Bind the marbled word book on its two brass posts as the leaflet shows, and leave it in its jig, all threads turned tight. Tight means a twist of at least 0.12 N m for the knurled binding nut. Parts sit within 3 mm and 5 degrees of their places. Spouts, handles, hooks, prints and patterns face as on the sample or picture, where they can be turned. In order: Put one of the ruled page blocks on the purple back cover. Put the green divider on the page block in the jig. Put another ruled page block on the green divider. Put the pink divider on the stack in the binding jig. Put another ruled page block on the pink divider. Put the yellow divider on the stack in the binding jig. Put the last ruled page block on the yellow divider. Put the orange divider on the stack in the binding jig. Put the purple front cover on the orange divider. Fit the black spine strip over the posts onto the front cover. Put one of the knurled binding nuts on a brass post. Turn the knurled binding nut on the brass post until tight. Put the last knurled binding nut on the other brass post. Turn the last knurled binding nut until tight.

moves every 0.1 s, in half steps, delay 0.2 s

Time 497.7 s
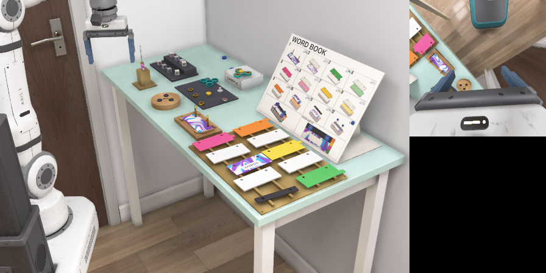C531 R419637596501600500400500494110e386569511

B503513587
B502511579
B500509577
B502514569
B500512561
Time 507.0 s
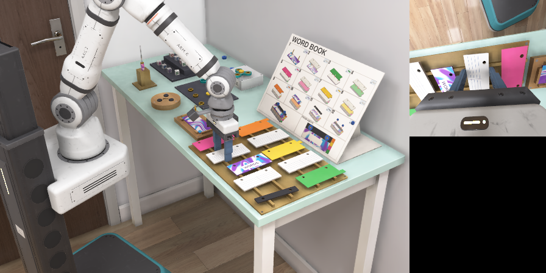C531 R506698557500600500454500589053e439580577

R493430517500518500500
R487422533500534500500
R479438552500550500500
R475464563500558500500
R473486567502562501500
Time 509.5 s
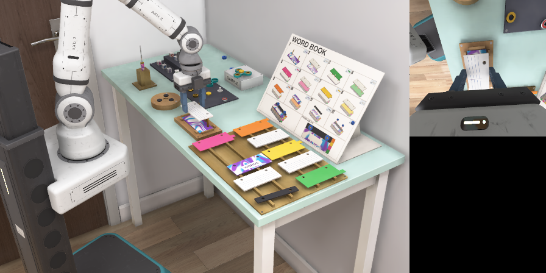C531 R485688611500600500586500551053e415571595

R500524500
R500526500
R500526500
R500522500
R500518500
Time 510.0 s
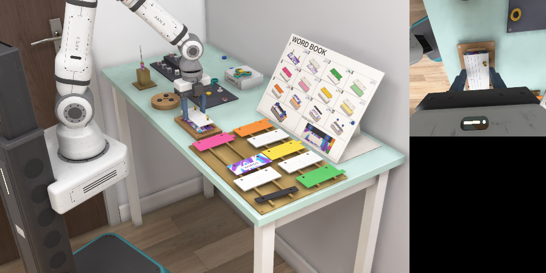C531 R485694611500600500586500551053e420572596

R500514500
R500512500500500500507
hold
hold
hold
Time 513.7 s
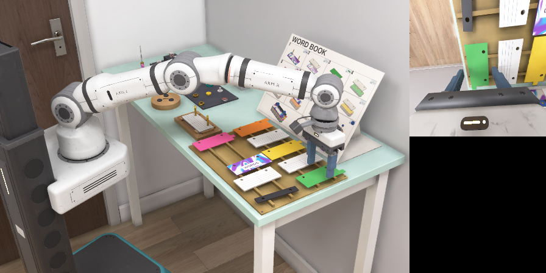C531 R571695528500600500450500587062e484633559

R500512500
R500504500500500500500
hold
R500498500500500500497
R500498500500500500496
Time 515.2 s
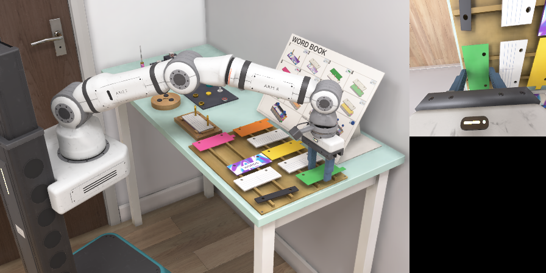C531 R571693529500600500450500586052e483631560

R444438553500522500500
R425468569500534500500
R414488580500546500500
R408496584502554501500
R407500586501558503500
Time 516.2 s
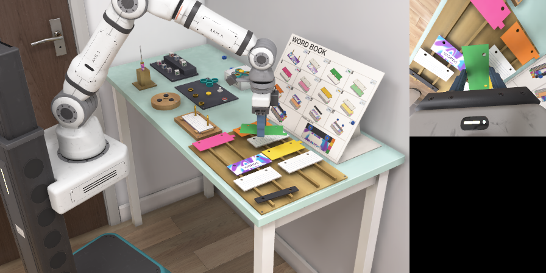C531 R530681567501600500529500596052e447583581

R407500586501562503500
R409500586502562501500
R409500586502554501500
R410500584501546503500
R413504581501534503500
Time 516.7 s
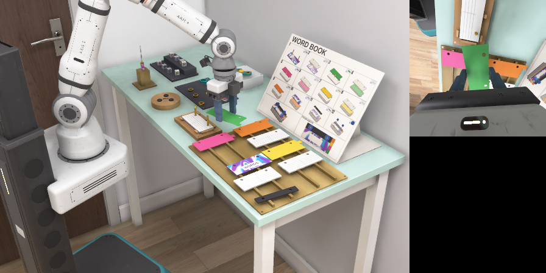C531 R502681592501600500578500563052e426574590

R420510576502522501500
R442520554502512501500
R468528530
R488522513
hold
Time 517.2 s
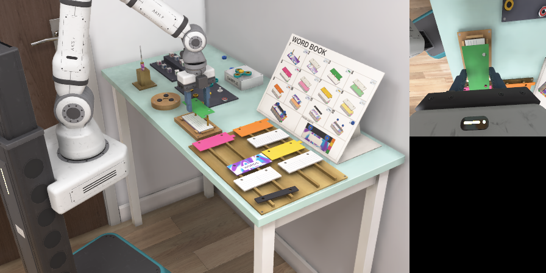C531 R487686606501600500586499550052e415571594

R500500500
hold
hold
R500500500
R500502500
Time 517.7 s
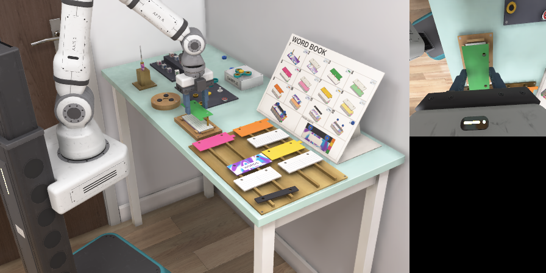C531 R487687607500600500586500551052e415571594

R502506501
R502508501
R500510500
R500510500
R500510500
R500512500
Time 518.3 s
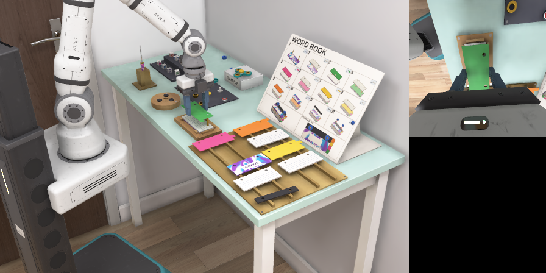C531 R487689607500600500586500551052e417571594

R500520500
R500526500
R500526500
R498520499
R498516499
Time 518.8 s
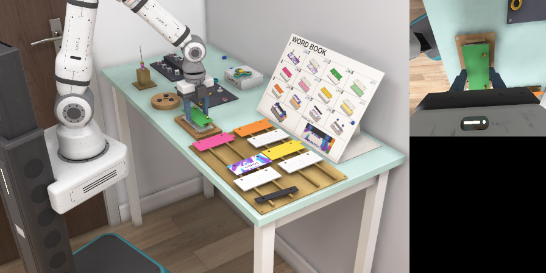C531 R487694607500600500586500551052e421572595

R500512500500500500508
hold
hold
hold
hold
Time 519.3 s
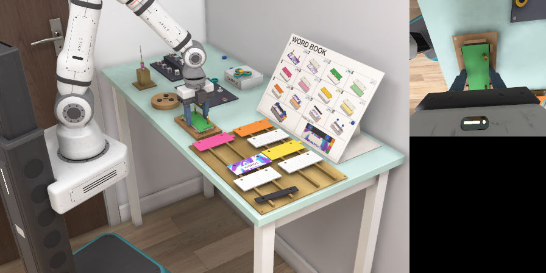C531 R487697607500600500586500551058e423573595

hold
R500478500
R505456493
R517442468500496500500
R533442440500490500500
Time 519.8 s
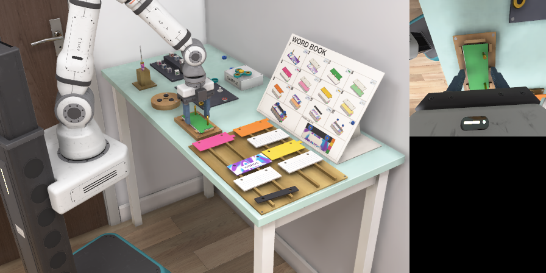C531 R487692606500600500586500551060e420572594

R545462415500472500500
R553486401498456499500
R552502402497444501500
R547508409497438501500
R545510415498436499500
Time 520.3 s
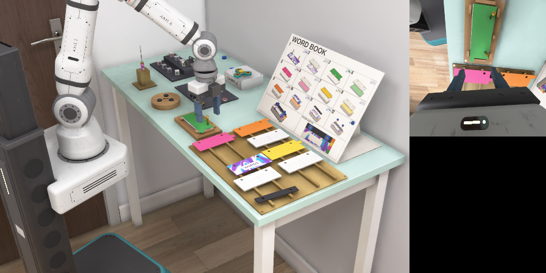C531 R499684585500600500567500574060e423573589

R544512417500436500503
R544512417500436500500
R544514417498436499500
R544514417498436499500
R544514417498436499500
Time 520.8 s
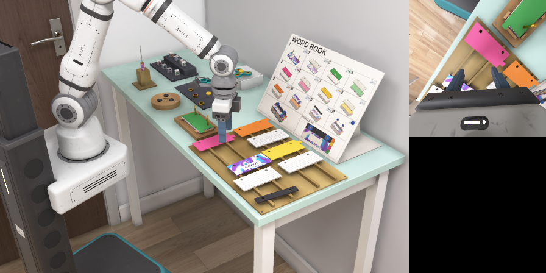C531 R511687562500600501514500599063e436578580

R545514415499436497500
R546514413499438497500
R547514409500448500500
R549514410500460500500
R540512428498478499500
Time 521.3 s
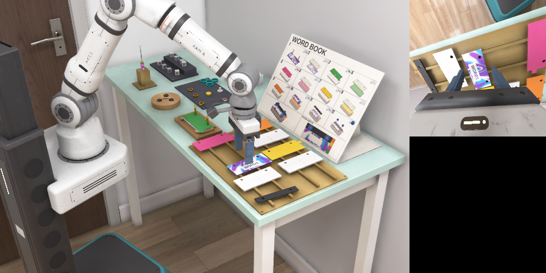C531 R523691538500600501459499591063e449587568

R526508452498490499500
R512502477
hold
hold
hold
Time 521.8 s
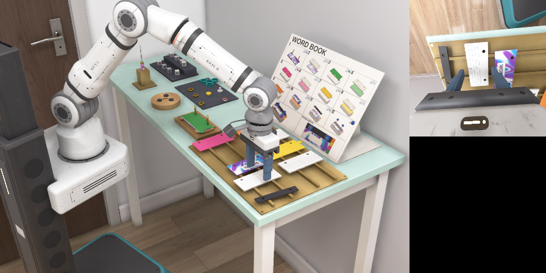C531 R529692527500600500449500586063e455593562

R497512501500502500497
R496524500500502500496
R497528501
R500522500
hold
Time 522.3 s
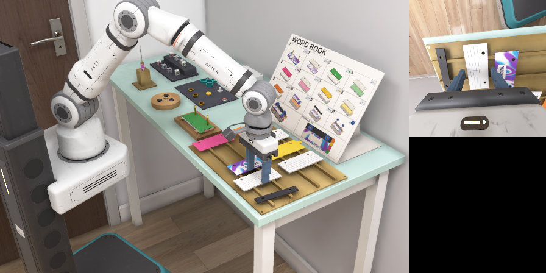C531 R529696527500600500450500586059e456594562

hold
R500500500500500500497
hold
R500500500500500500497
hold
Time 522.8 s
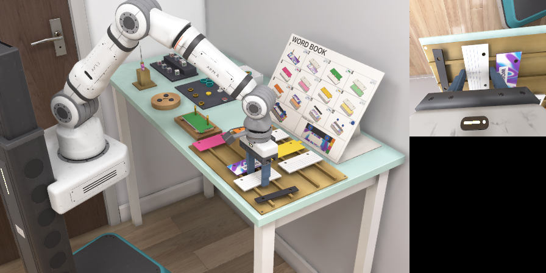C531 R529698527500600500450500586053e456595561

R499500502500500500497
hold
R500500500
hold
hold
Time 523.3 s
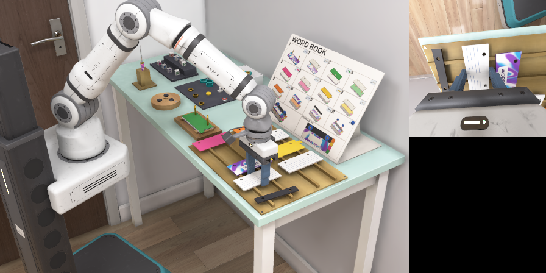C531 R529698527500600500450500586052e456595561

hold
R500478500
R499454504500502500500
R487428521500510500500
R478418543500520500500
R463438571500536500500
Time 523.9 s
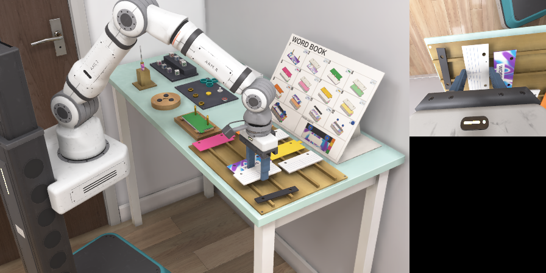C531 R527687530500600500454500589052e452591564

R452470593500552500500
R450490598500560500500
R451498595500562500500
R451500590502562501500
R451500590502562501500
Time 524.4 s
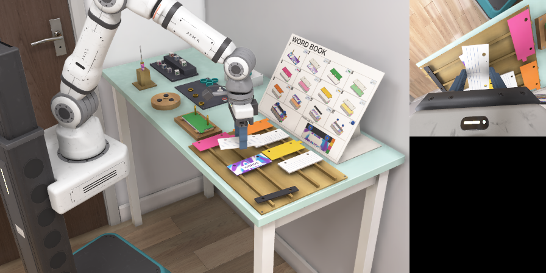C531 R516681552501600499497501600052e438579577

R452500593502562501500
R452500593502564501500
R452500593502564501500
R452500593502562501500
R450500596502562501500
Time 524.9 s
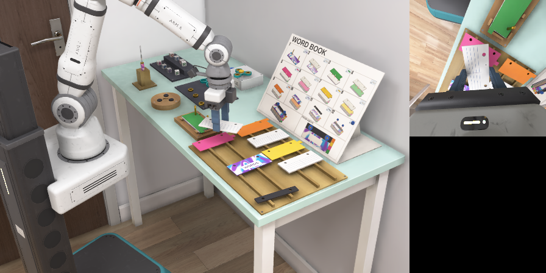C531 R503681576500600500553500585052e425573586

R449500600502558501500
R447504599500546500500
R450512592500530500500
R467522566502516501500
R484528535
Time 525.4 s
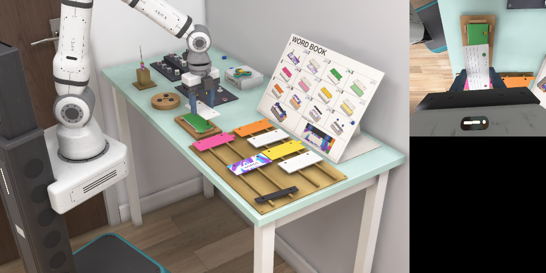C531 R489683602501600499585500553052e414571593

R495520513
R499508504
hold
hold
R501504498
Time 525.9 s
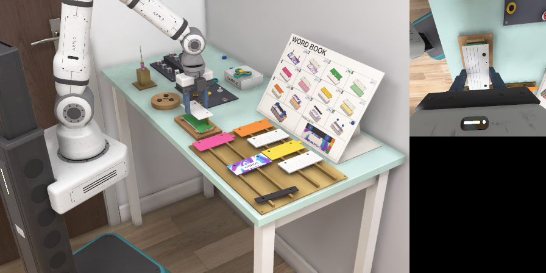C531 R487687607500600500586500551052e416571594

R501508498
R500512500
R500512500
R500518500
R500526500
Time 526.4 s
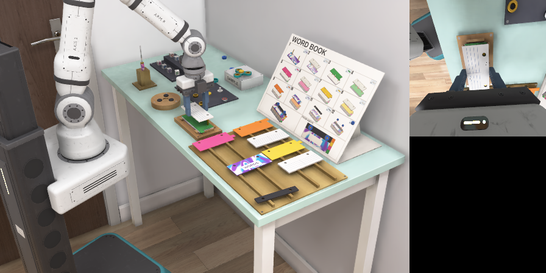C531 R487689607500600500586500551052e417571594

R500528500
R500524500
R498518499
R500514500500500500507
hold
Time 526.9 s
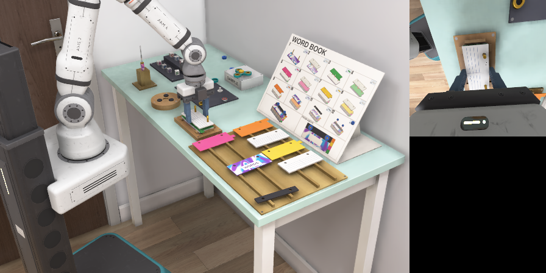C531 R487696607500600500586500551052e422572595

R500502500
hold
hold
hold
R500478500
R501456496500498500500
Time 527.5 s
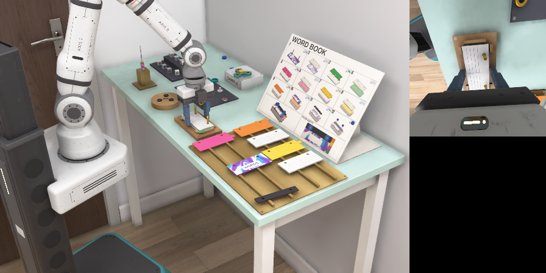C531 R487696607500600500586500551059e423573595

R507444481500490500500
R516444465500478500503
R518464460500460500500
R516486461500446500500
R514500465500440500500
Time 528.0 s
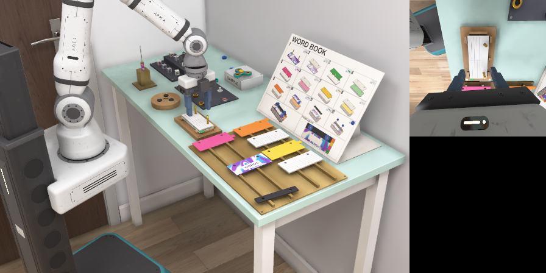C531 R490684600500600500573500569062e416571592

R515504467498438499500
R515506469498438499500
R513508468500438500500
R513510468500438500500
R512512470498438499500
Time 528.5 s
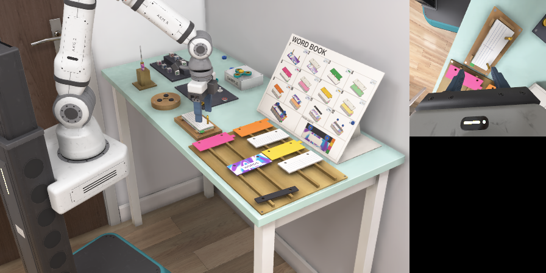C531 R493685592500600500529500596062e419572590

R514512471498438499500
R512512470500438500503
R513514468500438500500
R513516467500440500500
R514518465500454500500
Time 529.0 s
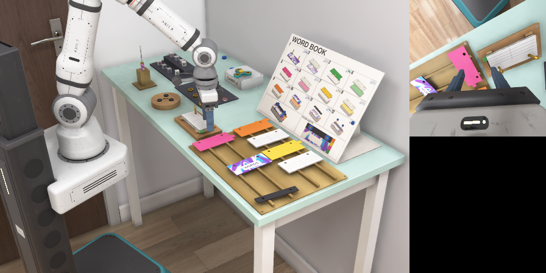C531 R497689583500600500466500594065e424573588

R514518465498472499500
R509512478498486499500
hold
hold
hold
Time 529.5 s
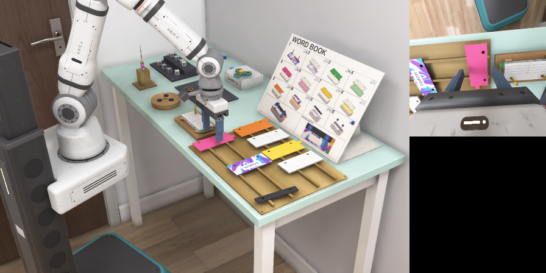C531 R499692577500600500449500586065e429575586

hold
R502514501500502500497
R502528501500502500496
R502530501
R499522502500500500497
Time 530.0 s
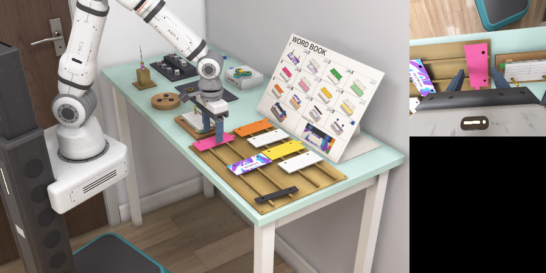C531 R500695577500600500450500586061e431575586

R497512501
hold
hold
R500500500500500500497
hold
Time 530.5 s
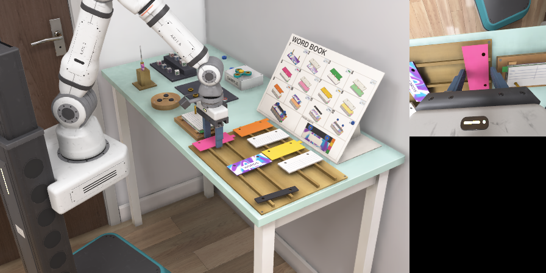C531 R499698577500600500450500586055e433576586

R500500500500500500497
hold
hold
hold
hold
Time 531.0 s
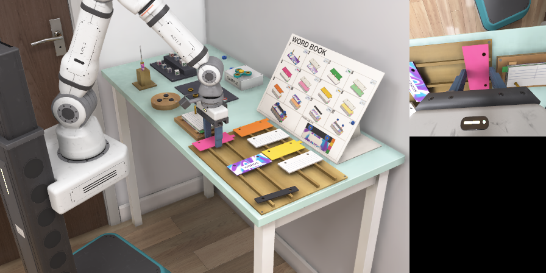C531 R499698577500600500450500586053e433576586

hold
R500480500
R499458502500504500500
R497442507500524500500
R494440515500542500500
R492450520500554500500
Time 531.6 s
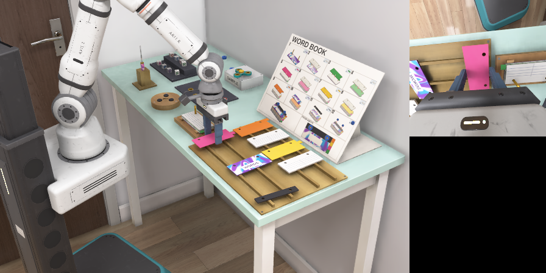C531 R499693578500600500453500588053e428574586

R490464526502560501500
R487476532502560501500
R486482535500560500500
R483490536500560500500
R482496538500560500500
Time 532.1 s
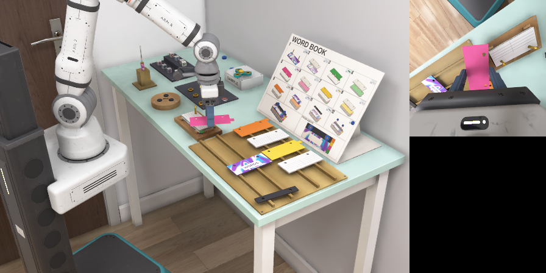C531 R497682584500600500503500600053e419572589

R484498539502560501500
R484500539502562501500
R482502538500562500500
R482502540500560500500
R481506546500558500500
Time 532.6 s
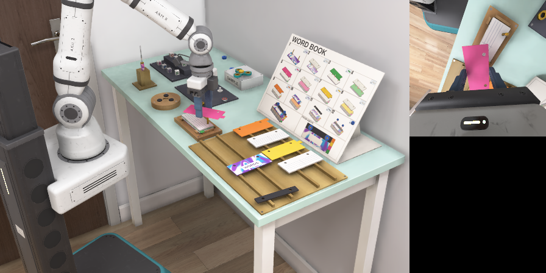C531 R492681595500600500557500583053e415571591

R480514550502554501500
R484522541502534501500
R488526525500514500500
R494520510500504500500
R499508504
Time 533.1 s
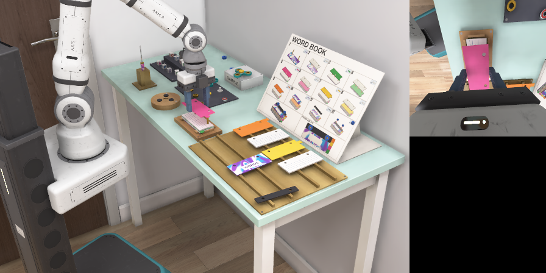C531 R487686606500600500586500551053e415571594

hold
hold
R500504500
R500510500
R500512500
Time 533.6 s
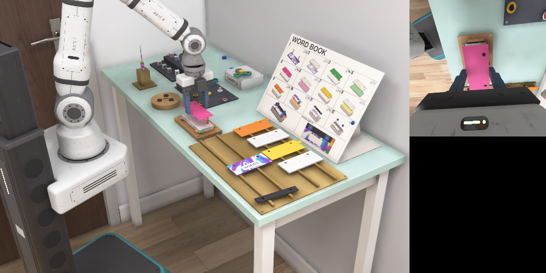C531 R487687607500600500586500551053e416571594

R500512500
R500516500
R500522500
R500522500
R500520500
